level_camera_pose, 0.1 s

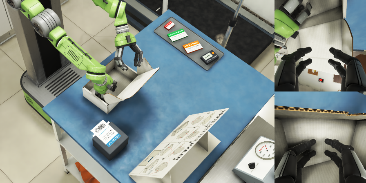R -40 1559 982, 19 95 23, 57 -30 77, 23, tips 18 -19 145, 18 20 146, -18 20 146, -18 -20 146. L 63 1369 1003, 27 64 -72, 89 12 44, 47, tips 19 32 147, 18 -31 146, -18 -31 146, -18 31 146. Base. Camera 1581, 6 84 53, 100 -7 0
R490890495519595523557470577023t500500500i500500500m500500500r500500500 L516842501527564428589512544047t500500500i500500500m500500500r500500500 B500500500

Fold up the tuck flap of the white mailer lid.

R489894497518595526557469576037t500486504m500499499r500479505 L519838499525573437596490526051t500502500i500498500m500498500r500502500
